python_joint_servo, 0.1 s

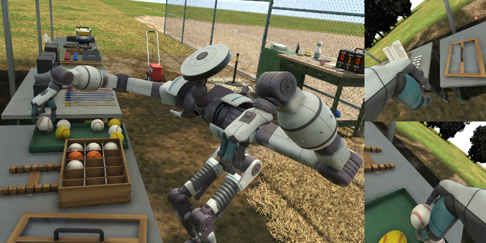R joints 109 74 -59 99 -105 68 -160, 785 -497 116, 0 0 -100, 100 7 0, 42, tips 21 14 153, 21 100 154, 9 54 80. L joints 150 95 -71 111 88 -96 22, 535 594 340, 0 1 -100, -99 -13 0, 15, tips 21 -40 154, 34 -75 155, 9 -75 155. Torso joints 259. Base. Camera 1147 1117 756, -58 -73 -36, -80 59 10
right.servo_j([1.906, 1.294, -1.038, 1.728, -1.830, 1.195, -2.794])
right.gripper.move(0.042)
right.move_thumb(0.021, 0.014, 0.153)
right.move_index(0.021, 0.100, 0.154)
right.move_middle(0.009, 0.054, 0.080)
left.servo_j([2.618, 1.654, -1.237, 1.943, 1.538, -1.677, 0.389])
left.gripper.move(0.015)
left.move_thumb(0.021, -0.040, 0.154)
left.move_index(0.034, -0.075, 0.155)
left.move_middle(0.009, -0.075, 0.155)
torso.move(0.259)
base.move(0.000, 0.000, 0.000)

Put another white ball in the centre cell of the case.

right.servo_j([1.983, 1.267, -1.051, 1.771, -1.834, 1.276, -2.733])
right.gripper.move(0.028)
right.move_thumb(0.022, 0.027, 0.152)
right.move_index(0.022, 0.088, 0.154)
right.move_middle(0.009, 0.055, 0.079)
left.servo_j([2.618, 1.653, -1.237, 1.941, 1.539, -1.677, 0.388])
